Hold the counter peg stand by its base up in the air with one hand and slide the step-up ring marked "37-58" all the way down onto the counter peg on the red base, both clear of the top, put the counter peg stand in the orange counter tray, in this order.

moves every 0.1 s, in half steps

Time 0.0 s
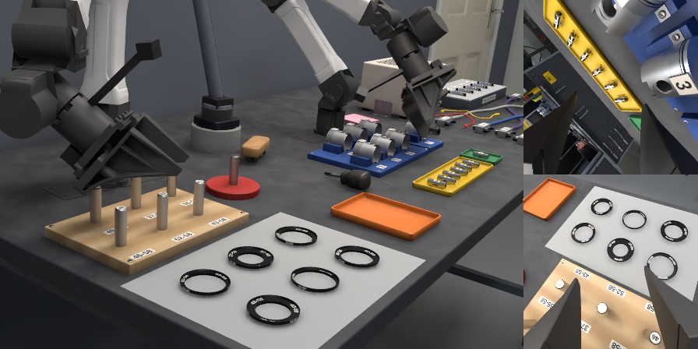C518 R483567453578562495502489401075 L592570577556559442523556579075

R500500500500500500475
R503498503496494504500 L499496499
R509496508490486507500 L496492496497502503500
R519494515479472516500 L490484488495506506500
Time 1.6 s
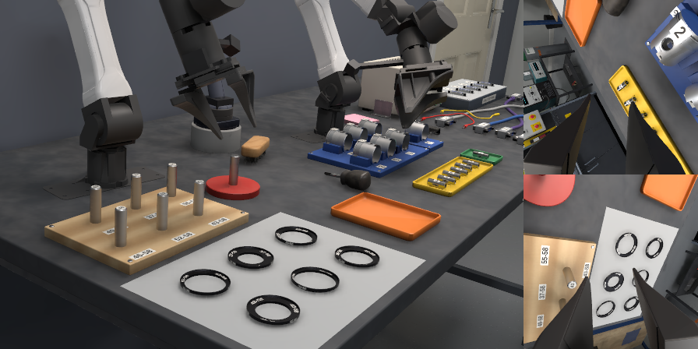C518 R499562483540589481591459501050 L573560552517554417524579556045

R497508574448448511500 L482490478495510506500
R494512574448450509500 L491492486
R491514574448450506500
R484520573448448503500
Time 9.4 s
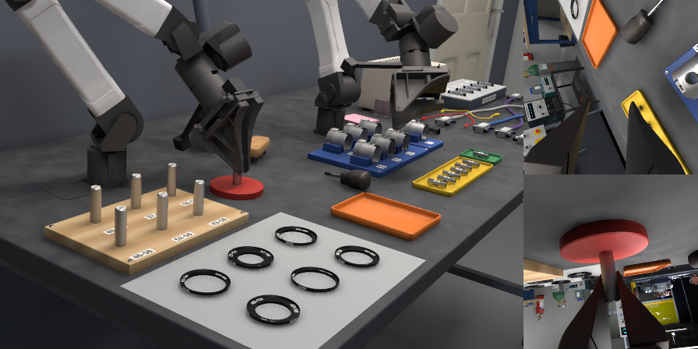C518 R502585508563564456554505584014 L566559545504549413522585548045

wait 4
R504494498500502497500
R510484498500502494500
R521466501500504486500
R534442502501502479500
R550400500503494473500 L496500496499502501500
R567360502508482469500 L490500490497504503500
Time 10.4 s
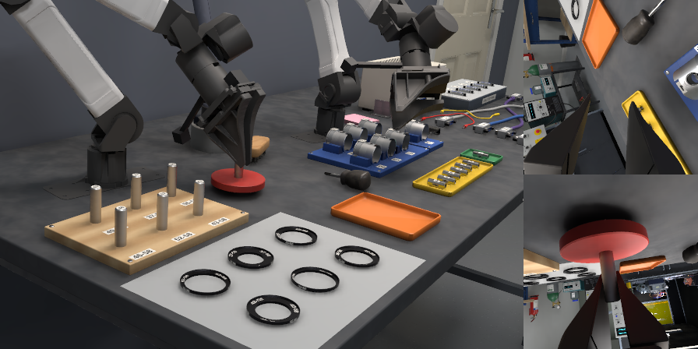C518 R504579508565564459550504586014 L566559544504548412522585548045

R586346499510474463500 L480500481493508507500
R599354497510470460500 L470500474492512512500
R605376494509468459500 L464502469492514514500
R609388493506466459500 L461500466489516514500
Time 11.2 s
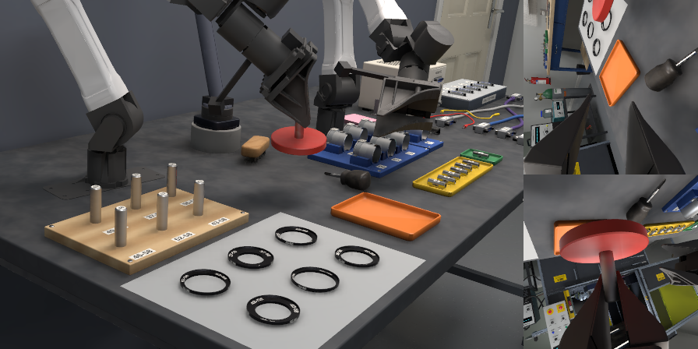C518 R529562507580560505503487599014 L552558531479534408514594532045

R617392492504460455500 L459496464489516514500
R612394492503462453500 L464498471490514513500
R597398493500468456500 L473500480495512511500
R581402496500476459500 L480500486
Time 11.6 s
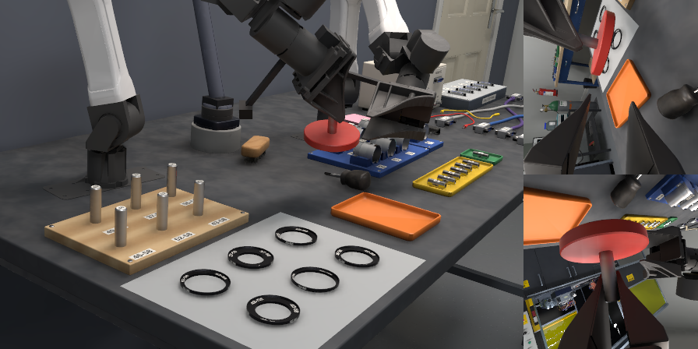C518 R541558506580554526481482597014 L546558525470526408509596525045

R562408498499484463500 L490500493499504504500
hold
R541414500498494465500
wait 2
R540416502 L488496492496502499500
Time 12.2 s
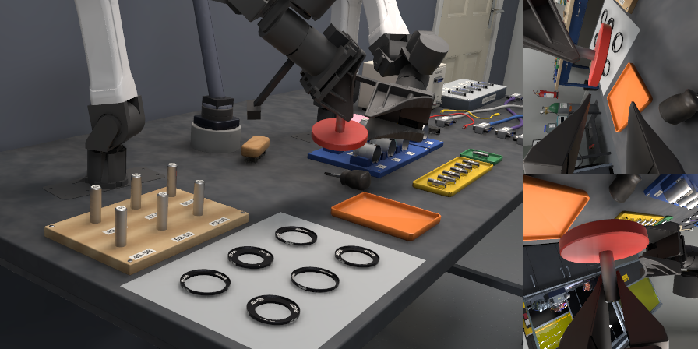C518 R543558506580553528478482596014 L546558525469525408509597524045

L477490484489504498500
L469488471483504495500
L466488466483502495500
L472494465487502496500
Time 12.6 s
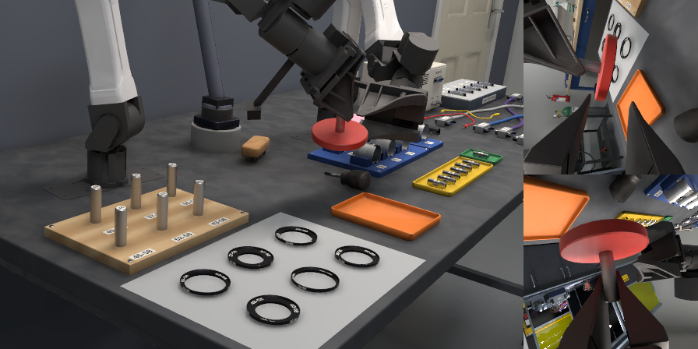C518 R543558506580553529478482596014 L540556520468518407512598514045

L483496468
L492498479497502500500
L495498490
L497500497499500501500
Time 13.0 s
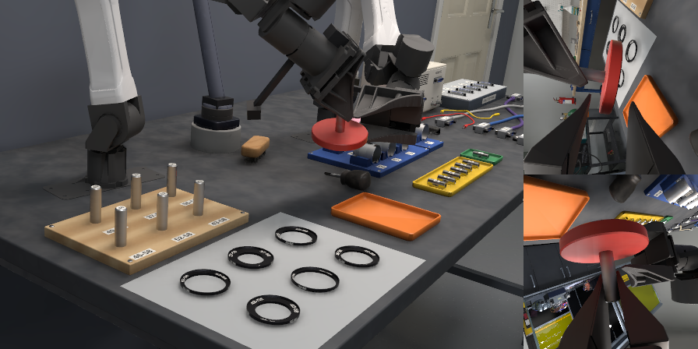C518 R543558506580553529478482596014 L538556516467515407514598511045

L499500499499500501485
hold
hold
hold
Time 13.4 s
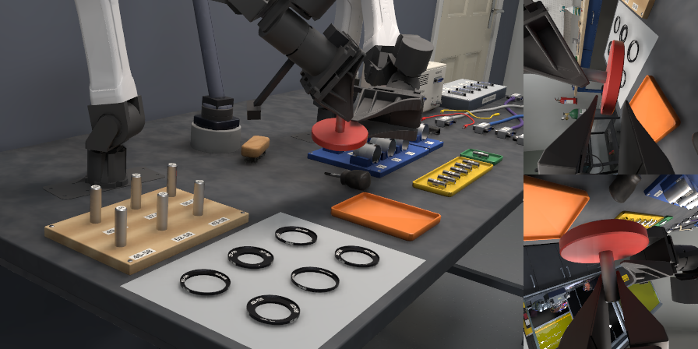C518 R543558506580553529478482596014 L538555515467514407513599510030

L497504500501500501470
hold
hold
hold
R540418502 L500504500501500499500
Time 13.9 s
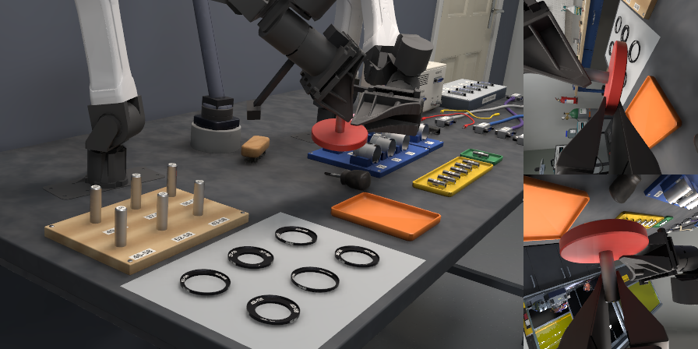C518 R543558506579554529478481596014 L538554515467513406513599509012

R531434502498496473500 L499482499493502499500
R524454501499498480500 L497456497483502498500
R513474498500498489500 L496432496473504497500
R506490500500500494500 L497412494465504497500
R504494501500500497500 L493408496463504498500
L493406496
hold
hold
R500500500500500500500 L494406495
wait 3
R500500500500500500519
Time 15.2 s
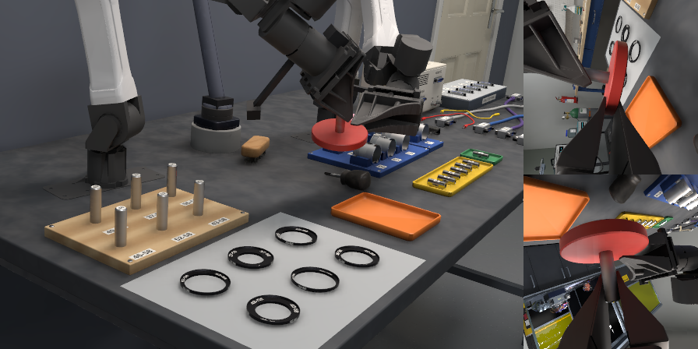C518 R542558506579554529478481596014 L538554515468513406513599509012

hold
hold
L494406495463506498500
R497498497500504500540
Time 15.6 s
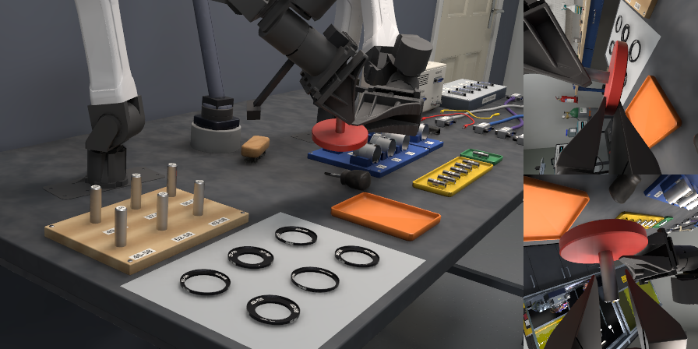C518 R542558506579554529478481596033 L539554515468513406513599509012

R490494493500512500540
R476492488502522504519
R457494481502536510500
R445498470500546514500
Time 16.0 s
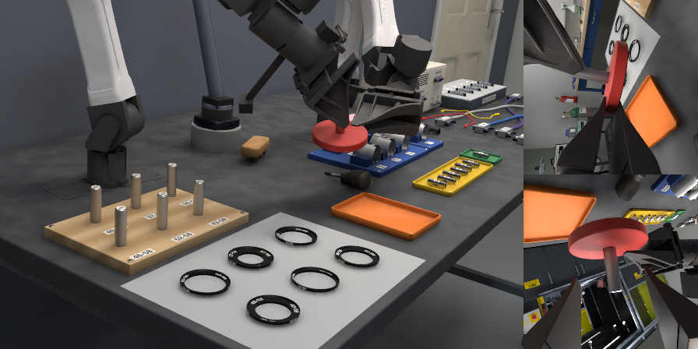C518 R538557504581556518492480598075 L538555515468513406513599509012

R443506455501552517500
R449514441502552518500
R454524435502552518500
R455528425501552517500
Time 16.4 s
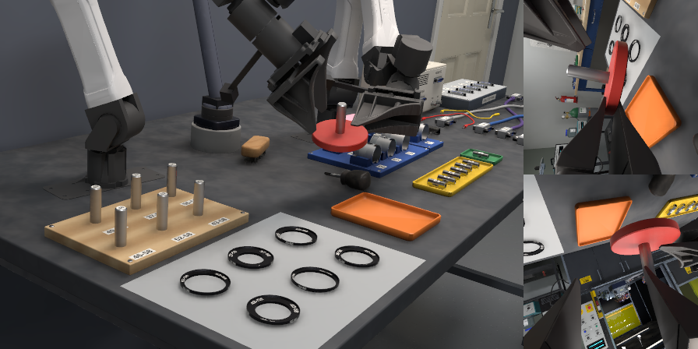C518 R528559493575565490529481594075 L538555515468513406513599509012

R457530418501554517500
R458530416501552517500
R458532416502554518500
R458530416502554518500
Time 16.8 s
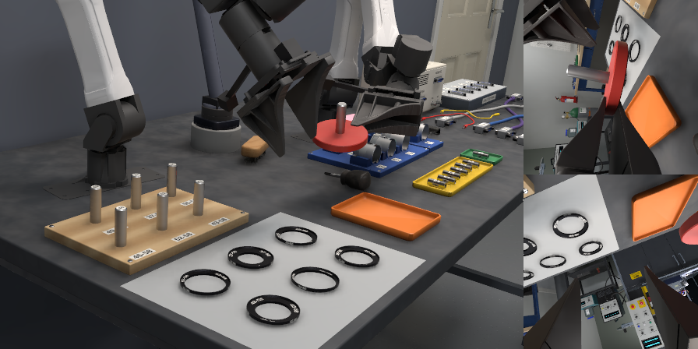C518 R520565477558574465563487576075 L538555515468513406513599509012

R461528416502552516500
R461528416502552516500
R459534418501554517500
R461542425501552517500
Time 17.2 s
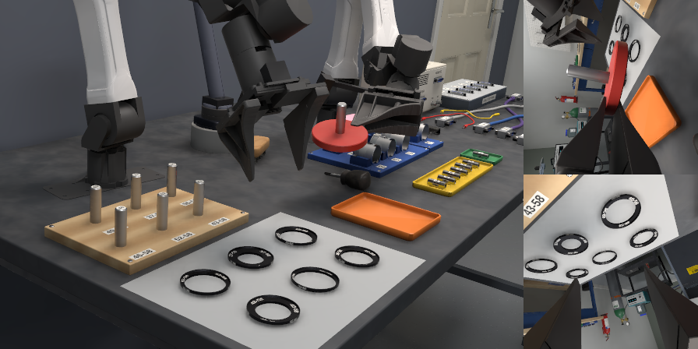C518 R512571460533579449587494548075 L538555515468513406513599509012

R464558433502548516500
R472562448502540513500
R481552465500530508500
R489536479499518504500
